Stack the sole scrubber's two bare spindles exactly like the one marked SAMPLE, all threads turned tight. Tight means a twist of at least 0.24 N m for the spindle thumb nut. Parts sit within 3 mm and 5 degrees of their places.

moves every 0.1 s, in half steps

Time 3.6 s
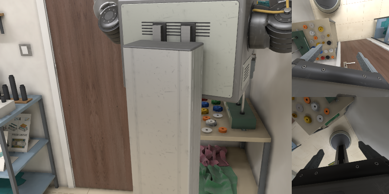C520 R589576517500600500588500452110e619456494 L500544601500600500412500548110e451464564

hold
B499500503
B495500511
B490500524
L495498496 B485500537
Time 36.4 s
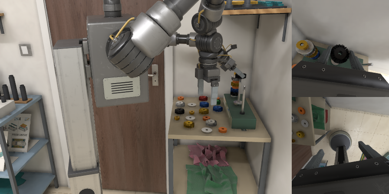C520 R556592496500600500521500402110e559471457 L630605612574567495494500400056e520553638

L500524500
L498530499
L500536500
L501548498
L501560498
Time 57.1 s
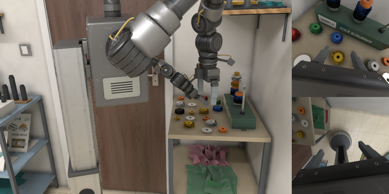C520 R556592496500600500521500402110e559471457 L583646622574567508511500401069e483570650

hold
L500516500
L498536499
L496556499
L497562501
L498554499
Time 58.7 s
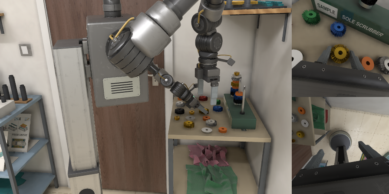C520 R556592496500600500521500402110e559471457 L582660622574567508510500401057e485578646

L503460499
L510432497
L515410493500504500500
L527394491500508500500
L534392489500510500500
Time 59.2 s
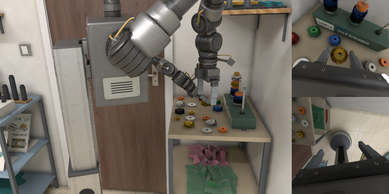C520 R556592496500600500521500402110e559471457 L586641620574567506507500400054e485569650

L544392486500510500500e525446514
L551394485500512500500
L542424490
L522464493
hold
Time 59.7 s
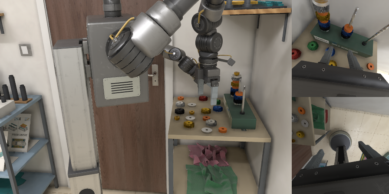C520 R556592495500600500521500402110e559471457 L594624618574567501501500400047e490560652

hold
L492514505500498500500
L486532510500494500500
L475558514500488500500
L473572515500486500522
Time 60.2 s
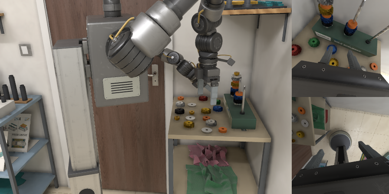C520 R556592496500600500521500402110e559471457 L591631620574567505506500400047e489562651

L473578515500486500500
L480570514500486500500
L486554510500490500500
L492538504500494500500
L497522501
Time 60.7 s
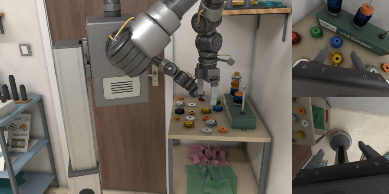C520 R556592496500600500521500402110e559471457 L587644622573567511514500401069e487570649

L498514499
hold
hold
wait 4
L502498501
hold
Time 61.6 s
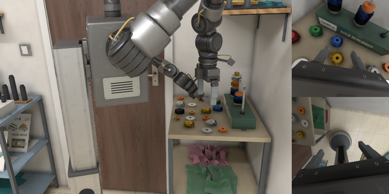C520 R556592496500600500521500402110e559471457 L587646623573567511515500401069e487571648

L501498498
hold
hold
L496518500
L493536502
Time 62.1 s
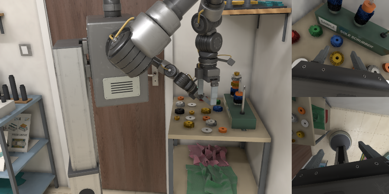C520 R556592496500600500521500402110e559471457 L587647622573567511514500401069e487571648

L493558502
L496566500
L496558499
L496540500
L498518499
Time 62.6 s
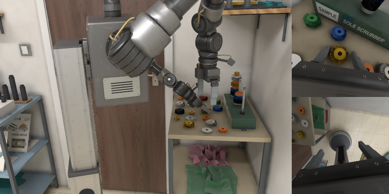C520 R556592496500600500521500402110e559471457 L586660623573567511514500401069e488578644

hold
hold
L500500500500500500478
hold
hold
hold
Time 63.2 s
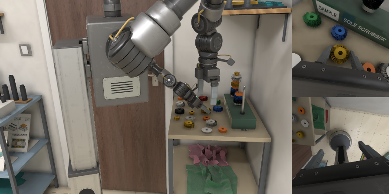C520 R556592496500600500521500402110e559471457 L586660623573567511515500401057e488579644

L501496498
L501480498
L503460499
L507432498500502500500
L512412496500504500500e501448526
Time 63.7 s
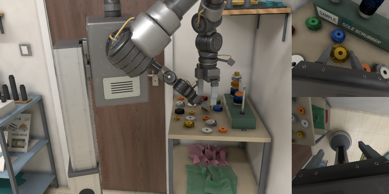C520 R556592496500600500521500402110e559471457 L586654622573567511514500401057e487575646

L522396491500508500500
L530392488500512500500
L537392486500514500500
L544392485500514500500
L549398482500514500500
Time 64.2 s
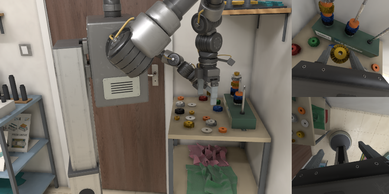C520 R556592496500600500521500402110e559471457 L594628620574567504505500400057e490563651

L557400479500514500500
L562406476500514500500
L567412476500512500500
L563430481499508502500
L555448484
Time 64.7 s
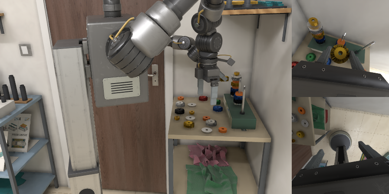C520 R556592496500600500521500402110e559471457 L608607615574567496495500400057e502555649

L538468491500502500500
L524482494
hold
hold
hold
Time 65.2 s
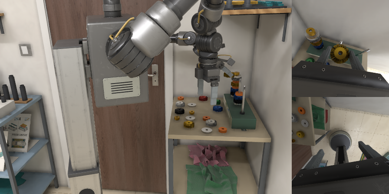C520 R556592496500600500521500402110e559471457 L614603613574567496494500400057e507553646

hold
hold
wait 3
L518494498
L537490497
L555488495
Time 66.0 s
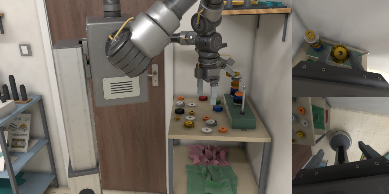C520 R556592496500600500521500402110e559471457 L618602613574567495494500400057e510553645

L562494495e550492470
L560506495e548494469
L548518497e538504472
L529526498
L513526499
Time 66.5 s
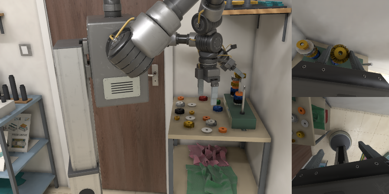C520 R556592496500600500521500402110e559471457 L630605612574567496494500400057e519553638

L502528501
L498532499
L498540499
L501548498
L501564498
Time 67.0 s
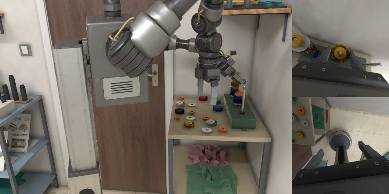C520 R556592496500600500521500402110e559471457 L630614612574567496494500400057e520557637

L500578500
L497570501
L500548500500500500512
L500522500
hold
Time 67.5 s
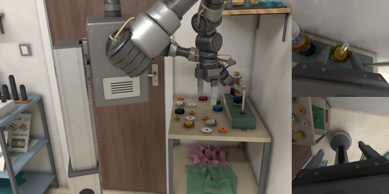C520 R556592496500600500521500402110e559471457 L630626612574567495494500400067e520564634

L498500499
L496500500
L480494503
L459486506
L429476514500496500500
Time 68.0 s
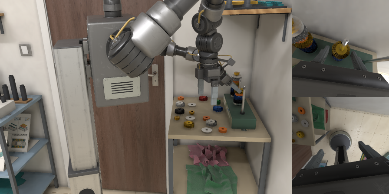C520 R556592496500600500521500402110e559471457 L625625613574567496494500400069e517564637

L407472525500490500484
L391472540500482500500
L389476552500476500500
L391482564500472500500
L397488570500470500500
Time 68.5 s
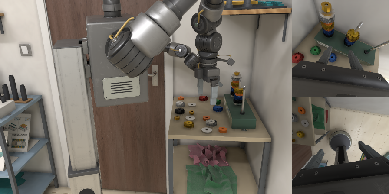C520 R556592496500600500521500402110e559471457 L600619624574567509511500401053e496560649

L400496580500468500500
L405502584500468500500
L409506594500468500500
L415512596500470500500
L420520600500470500500
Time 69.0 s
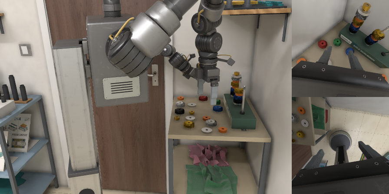C520 R556592496500600500521500402110e559471457 L578620646569567527537500407053e476554656

L424526600500470500500
L428532601500470500500
L432540603500470500500
L438550603500468500500e478492502
L445558597500470500500
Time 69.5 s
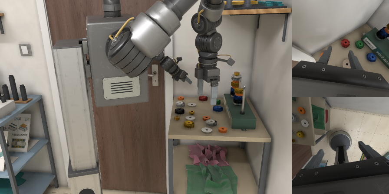C520 R556591496500600500521500402110e559471457 L561630670560567543559499419053e465551658

L456566584502474501500
L464572568502478501500
L478564543
L486550525500494500500
L494532511
